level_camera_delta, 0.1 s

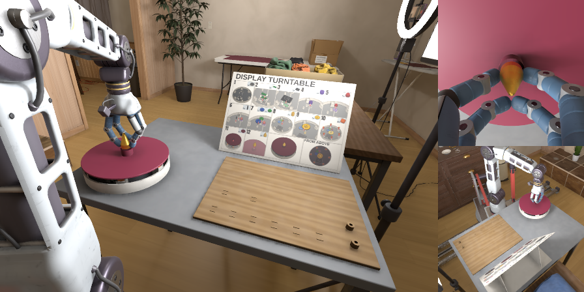R -262 314 596, 1 100 3, -99 0 13, 22, tips 18 -18 146, 18 20 147, -18 7 142, -18 -7 142. Base. Camera 1168, 2 48 88, 100 -5 0

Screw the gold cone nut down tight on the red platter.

R508500496500561500485t500509497i500485495m500499500r500501500 B500500500
